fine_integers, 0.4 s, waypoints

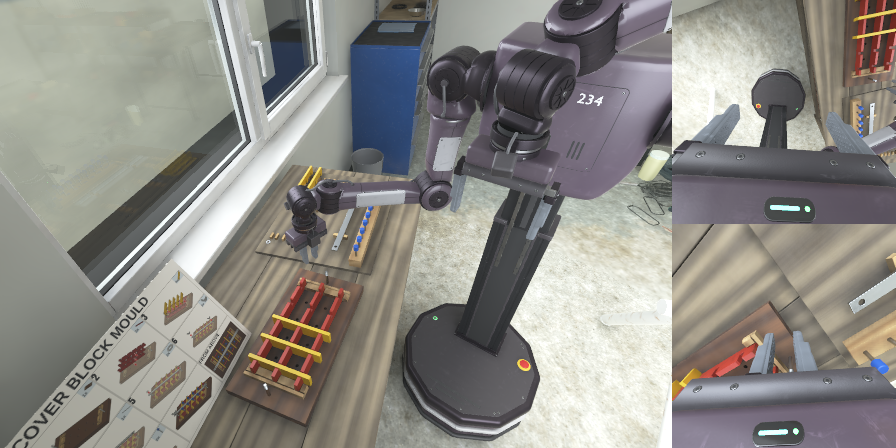R 350 -477 90, 0 0 -100, -97 23 0, 23. L 376 -24 479, 0 0 -100, 0 -100 0, 110. Base. Camera 854 46 854, -58 -47 -66, -60 80 -5
34971,-47684,9008,-19432,24641,39,2276,37560,-2384,47897,-31397,-2,33,11000,0,0,0

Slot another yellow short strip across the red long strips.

23618,-57076,8623,-15153,27550,-65,2276,37561,-2394,47897,-31391,0,30,11000,-4,9,-4
